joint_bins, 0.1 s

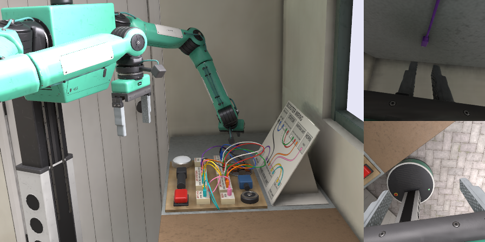R joints 76 57 -73 127 -93 99 -112, 456 -243 376, 0 0 -100, 1 -100 0, 110. L joints 66 66 -122 87 39 -77 -28, 404 676 62, -11 76 -64, -99 -15 0, 24. Torso joints 881. Base. Camera 1026 -1109 671, -43 86 -27, 90 43 -5

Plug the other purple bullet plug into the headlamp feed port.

128 128 128 128 128 128 128 255 126 127 128 125 128 130 128 55 128 128 128 128
